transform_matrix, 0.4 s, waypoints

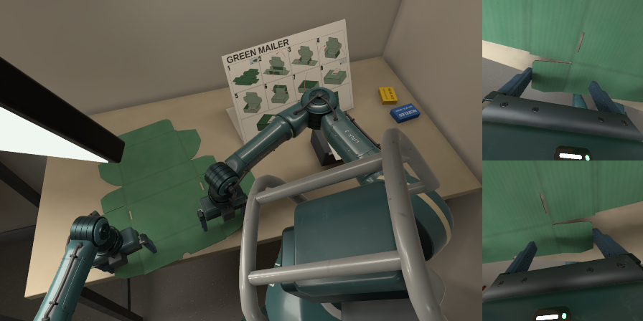R 376 5 30, 3 7 -100, -28 -96 -8, 107. L 452 260 32, -2 -8 -100, -28 -96 8, 109. Base. Camera 20 175 857, 47 -33 -82, -65 -76 -7
right matrix: 0.960 -0.279 0.029 0.376 -0.281 -0.957 0.073 0.005 0.007 -0.078 -0.997 0.030; gripper: 0.107
left matrix: 0.959 -0.282 -0.020 0.452 -0.282 -0.956 -0.081 0.260 0.003 0.083 -0.997 0.032; gripper: 0.109
base: 0.000 0.000 0.000

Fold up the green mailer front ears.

right matrix: 0.963 -0.268 0.033 0.385 -0.270 -0.958 0.099 0.030 0.005 -0.104 -0.995 0.070; gripper: 0.069
left matrix: 0.961 -0.276 -0.029 0.440 -0.277 -0.955 -0.106 0.231 0.001 0.110 -0.994 0.072; gripper: 0.069
